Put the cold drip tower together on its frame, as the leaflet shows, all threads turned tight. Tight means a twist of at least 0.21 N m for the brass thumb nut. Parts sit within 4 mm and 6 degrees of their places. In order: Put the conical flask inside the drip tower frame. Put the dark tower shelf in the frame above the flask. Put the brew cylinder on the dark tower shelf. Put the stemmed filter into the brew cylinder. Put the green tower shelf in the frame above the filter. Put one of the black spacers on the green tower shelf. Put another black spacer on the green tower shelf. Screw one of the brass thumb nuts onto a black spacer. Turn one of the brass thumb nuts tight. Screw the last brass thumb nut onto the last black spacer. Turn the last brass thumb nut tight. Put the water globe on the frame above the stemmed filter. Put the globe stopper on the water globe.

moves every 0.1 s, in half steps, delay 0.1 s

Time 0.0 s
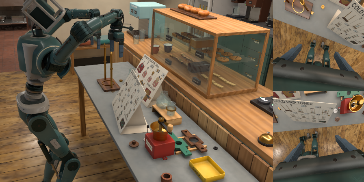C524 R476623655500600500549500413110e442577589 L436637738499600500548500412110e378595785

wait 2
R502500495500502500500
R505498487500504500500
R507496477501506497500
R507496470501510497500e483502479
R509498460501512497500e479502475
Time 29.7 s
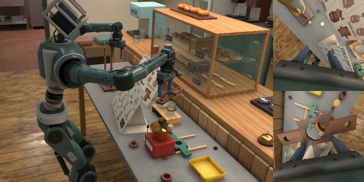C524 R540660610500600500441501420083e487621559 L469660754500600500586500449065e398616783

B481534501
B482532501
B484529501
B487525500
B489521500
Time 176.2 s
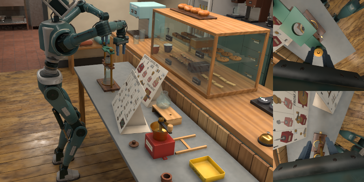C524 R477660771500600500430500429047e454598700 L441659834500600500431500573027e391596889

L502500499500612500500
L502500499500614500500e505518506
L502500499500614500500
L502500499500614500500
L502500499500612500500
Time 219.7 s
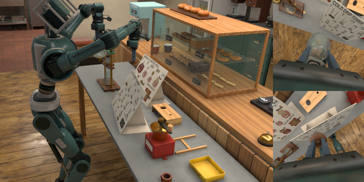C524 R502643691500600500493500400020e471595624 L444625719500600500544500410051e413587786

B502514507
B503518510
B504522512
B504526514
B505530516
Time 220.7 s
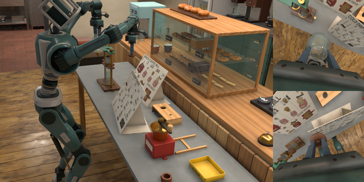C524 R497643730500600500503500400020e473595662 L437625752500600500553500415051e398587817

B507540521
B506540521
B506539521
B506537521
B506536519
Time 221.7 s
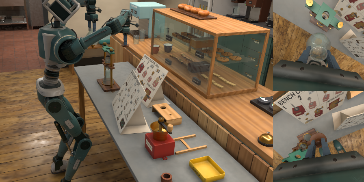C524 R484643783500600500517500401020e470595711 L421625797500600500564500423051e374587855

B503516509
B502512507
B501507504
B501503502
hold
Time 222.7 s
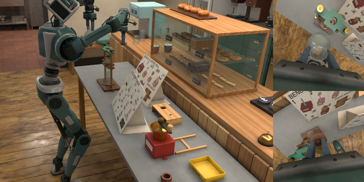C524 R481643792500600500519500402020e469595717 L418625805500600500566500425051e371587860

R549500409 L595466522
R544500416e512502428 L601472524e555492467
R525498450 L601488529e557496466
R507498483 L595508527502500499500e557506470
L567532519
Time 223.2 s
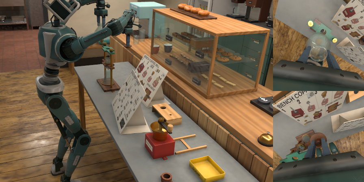C524 R490643775500600501519501402020e472596702 L443619811500600500566500425051e386586853

L534542510
L508528503
L500510500
hold
hold
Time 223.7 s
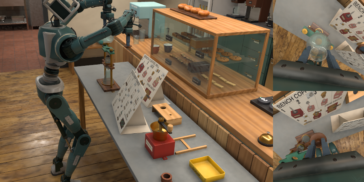C524 R490643775500600500519500402020e472596702 L450626813500600500566500425051e389589853

L500502500
L500506500
L502514499498500501500
L502520499
L502528499
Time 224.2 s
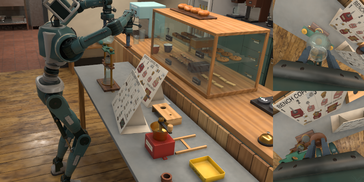C524 R490643775500600500519500402020e472596702 L450628813500600499566500425051e389591854

L500530500
L500530500
L498528501
L498524501
L500520500
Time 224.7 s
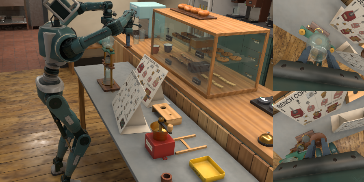C524 R490643775500600500519500402020e472596702 L450636813500600499566500425051e389594856

L500514500
L500510500e499498498
hold
hold
hold
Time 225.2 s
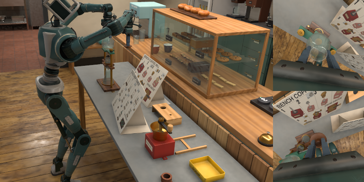C524 R490643775500600500519500402020e472596703 L450639813500600499566500425051e389594856

hold
L500500500500500500518
hold
hold
hold
hold
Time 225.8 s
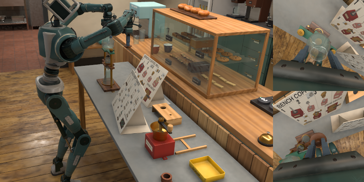C524 R490643775500600500519500402020e472596703 L450639813500600499566500425069e389594856

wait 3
L500488500
R495496504 L500472500
R476480523 L498450501
R452464548 L492440506
R434452565 L469442528
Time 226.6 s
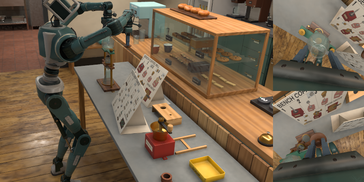C524 R487640778500600500519500402020e471594707 L450632813500600499566500425069e389591855

R426448572e468466567 L446456553
R425446574e461466570 L429482570
R425448574e458470574 L424506577
R425452574e454478576 L426530576
R422458573e450482575 L428542571
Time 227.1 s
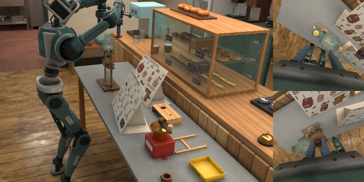C524 R468627797500600500519500402020e461586726 L435626829500600499566499425069e370595866

R419468575e445488578 L430552567
R421480572e445494574 L432556566
R445508551e466504550 L439556561
R471532527e493510521 L446548553
R491530509 L468530531
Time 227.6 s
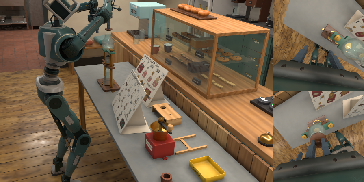C524 R450623813501600499519499402020e451586740 L417640846500600499566499425069e349608874

hold
L500500500
hold
hold
hold
R501504502
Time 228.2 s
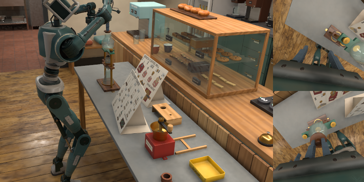C524 R449626814500600500519500402020e451586740 L415643848500600500566500425069e348609875

R503508501499500498500
R503514501501500497500
R503516501500500496500
R503518501 L500500500
R500518500
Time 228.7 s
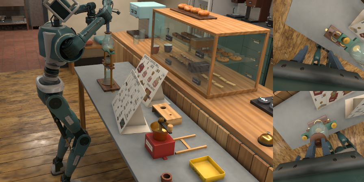C524 R450629814502600500519499402020e452587740 L415642848500600500566500425069e348609875

R500514500
R500508500
R500504500
hold
hold
R500502500500500500518
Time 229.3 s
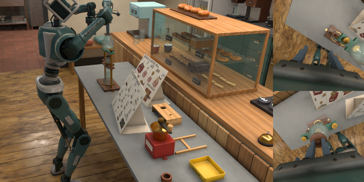C524 R450631814502600500519499402020e453588740 L415643848500600500566500425069e348609875

hold
hold
hold
hold
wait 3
R500486500
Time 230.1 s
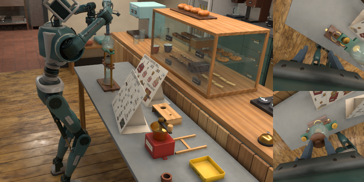C524 R450632814502600500519499402038e453588740 L415643848500600500566500425069e348609875

R502472499
R501454493
R505444482
R514454451e510472453
R524476417501500502540e535474416
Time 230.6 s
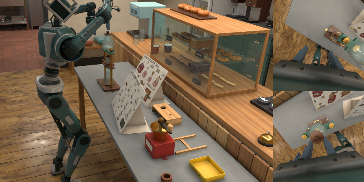C524 R451621810503600500519499402038e452584737 L415643849500600499566500425069e348609875

R531502398501500502540e549486396
R530520397501500502540e549500396
R530532401498500501540e544508399
R528536402498500501540
R528538402498500501540
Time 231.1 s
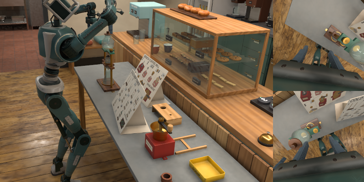C524 R459626783502600500519500402079e464583710 L415642848500600499566500425069e348609875

R528540402499500503500
R530540401
R528540402e510530402
R528540402e502530403
R527540405498500501500e498536405
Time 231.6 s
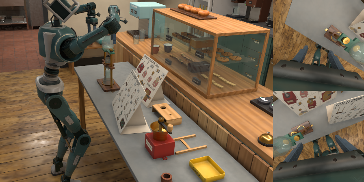C524 R466636758501600501519500402110e468592683 L415643848500600499566500425069e348609875

R525538410
R522532422
R513518454
R505506482
hold
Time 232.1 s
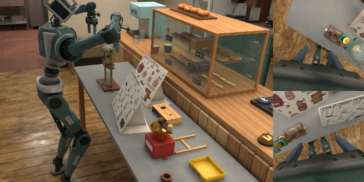C524 R470643742500600500519500402110e467599668 L415642848500600500566500425069e348609875

hold
hold
hold
hold
hold
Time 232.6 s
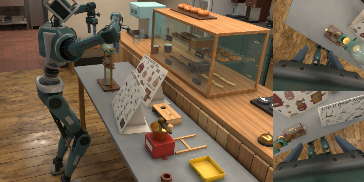C524 R470643742500600500519500402110e467599668 L415643848500600500566500425069e348609875

hold
hold
hold
hold
hold
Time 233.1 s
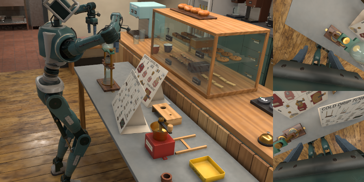C524 R470643742500600500519500402110e467599668 L415643848500600500566500425069e348609875

done
